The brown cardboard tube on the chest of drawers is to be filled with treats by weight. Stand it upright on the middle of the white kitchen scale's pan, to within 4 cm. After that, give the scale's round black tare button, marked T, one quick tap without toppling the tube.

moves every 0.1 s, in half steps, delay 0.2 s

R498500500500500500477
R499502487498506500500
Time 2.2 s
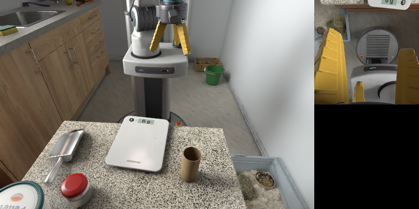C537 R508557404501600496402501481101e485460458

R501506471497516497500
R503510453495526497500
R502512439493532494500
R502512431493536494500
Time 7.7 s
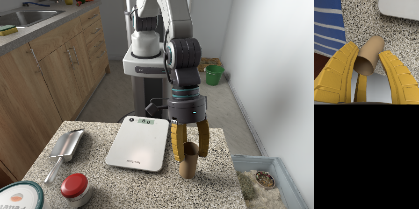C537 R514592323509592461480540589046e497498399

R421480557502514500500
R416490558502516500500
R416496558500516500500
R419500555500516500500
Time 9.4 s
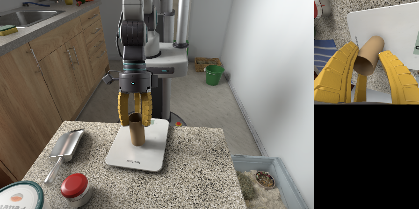C537 R479590348499592460502540592045e480481411

hold
hold
R498500500
hold
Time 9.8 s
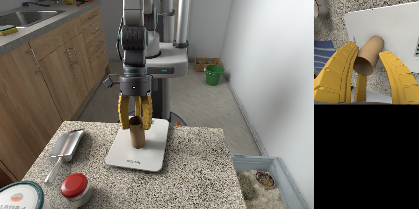C537 R479592348499592460502540592050e480482410

hold
hold
hold
hold
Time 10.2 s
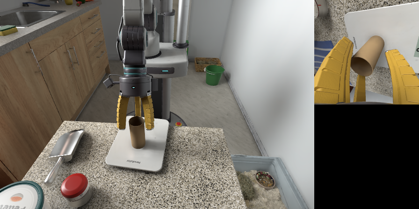C537 R479593348499592460502540592069e480482410

R498474508
R493450521502502499460
R483444545504506499460
R472458567504506499460
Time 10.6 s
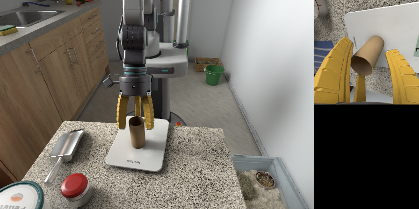C537 R479591348499592460502540592069e480481412

R465494578504506501500
R466536576506506501500
R472570557506506501460
R481582539504506499460
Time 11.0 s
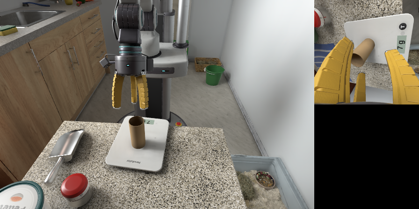C537 R474583361498593462506538592065e478472422

R487574522504504499460
R491556510504504499460
R495532503
R498510500
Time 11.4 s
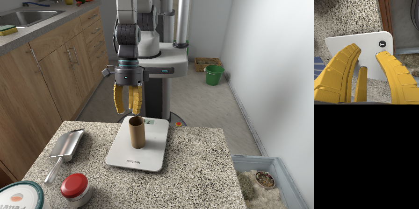C537 R470598370496594466509534593032e475479414

hold
hold
hold
hold
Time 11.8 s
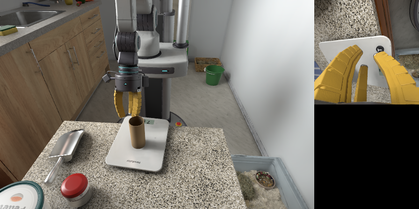C537 R470602370496594467510533594024e474482411

hold
hold
hold
hold
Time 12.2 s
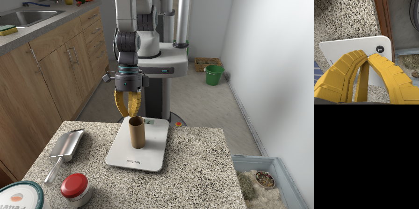C537 R470602370496594467510533594001e474482411

hold
R500502500
hold
hold
hold
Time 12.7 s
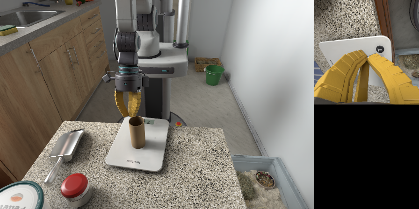C537 R470602370496594467510533594001e474482411

R500520500
R500540500
R499544498
R498530500
R498500501
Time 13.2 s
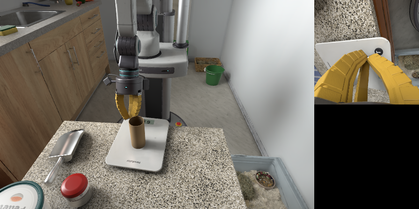C537 R470606370496594467510533594001e474485408

R499472504500500500540
R496440509500502500540
R495410513500502500540
R492396517500502500540
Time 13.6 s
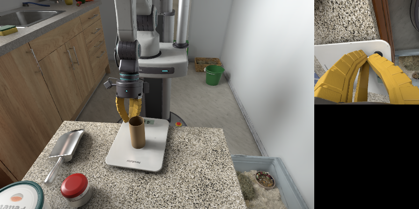C537 R470607370496594467510533594001e474486407

R492394519500502500540
R492402517500502500540
R493418513502502500540
R494454507502502500540
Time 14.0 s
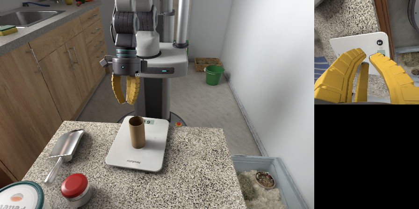C537 R469586374496594466512534593015e475471426

R498486501500502500540
R498500500500500500540
R498502500500500500540
R498502500500500500540
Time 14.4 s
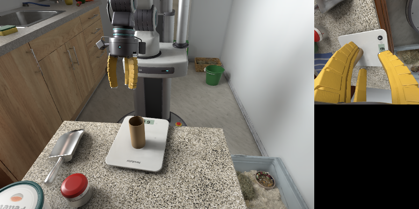C537 R468575376495594467513534593049e476465436

R500502500500500500534
hold
hold
hold
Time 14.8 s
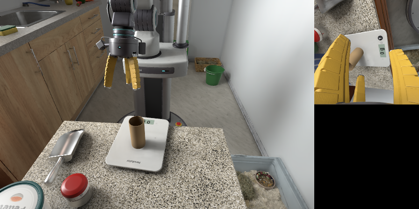C537 R468575376495594467513534593083e476465436

R499500498
hold
hold
hold
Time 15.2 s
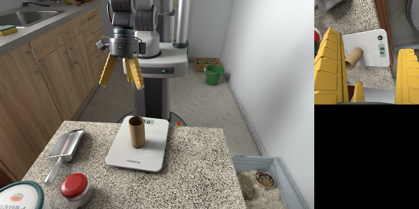C537 R468575376495594467513534593100e476465436

hold
hold
hold
hold
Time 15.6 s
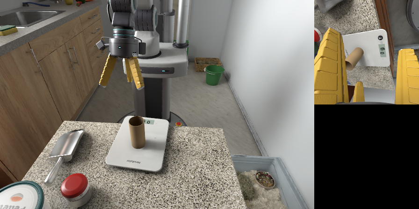C537 R468575376495594467513534593100e476465436

hold
hold
hold
hold
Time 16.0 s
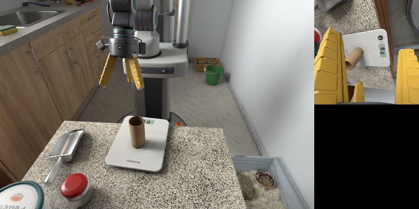C537 R468575376495594467513534593100e476465436

done
